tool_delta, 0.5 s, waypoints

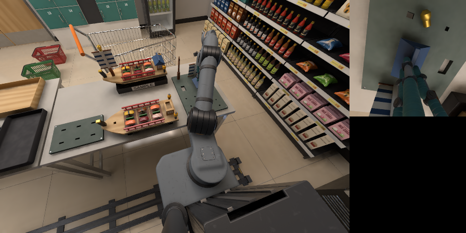R 194 666 752, 0 100 2, -22 1 -98, 19. Base. Camera 726, 0 85 53, 100 0 0

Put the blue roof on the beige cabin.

R498506477500500500482
